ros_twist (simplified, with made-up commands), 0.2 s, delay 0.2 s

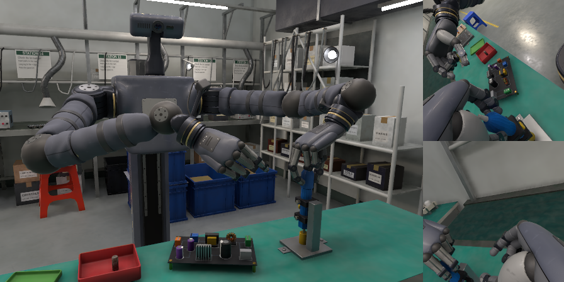R 622 84 220, 0 83 -56, 100 0 0, 16, tips 15 25 125, 15 69 125, 7 44 74, -10 40 66, -21 39 59. L 619 223 174, 0 -1 -100, 18 98 -1, 24, tips 16 -26 125, 25 -64 126, 6 -65 126, -10 -42 56, -22 -42 51. Base. Camera 1148 -252 381, -90 39 -18, 40 92 0

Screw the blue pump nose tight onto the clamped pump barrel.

right_twist: {linear: {x: 0.000, y: 0.000, z: 0.000}, angular: {x: 0.00, y: 0.00, z: 0.00}}
right_gripper: {position: 0.016}
right_thumb: {thumb_x: 0.000, thumb_y: 0.000, thumb_z: 0.000}
right_index: {index_x: 0.000, index_y: 0.000, index_z: 0.000}
right_middle: {middle_x: 0.000, middle_y: 0.000, middle_z: 0.000}
right_ring: {ring_x: 0.000, ring_y: 0.000, ring_z: 0.000}
right_little: {little_x: 0.000, little_y: 0.000, little_z: 0.000}
left_twist: {linear: {x: 0.001, y: 0.004, z: 0.001}, angular: {x: 0.01, y: -0.01, z: 1.90}}
left_gripper: {position: 0.037}
left_thumb: {thumb_x: 0.000, thumb_y: 0.009, thumb_z: 0.000}
left_index: {index_x: -0.003, index_y: -0.009, index_z: 0.000}
left_middle: {middle_x: 0.000, middle_y: -0.009, middle_z: 0.000}
left_ring: {ring_x: 0.001, ring_y: 0.000, ring_z: 0.013}
left_little: {little_x: -0.003, little_y: 0.001, little_z: 0.016}
cmd_vel: {linear: {x: 0.000, y: 0.000}, angular: {z: 0.00}}
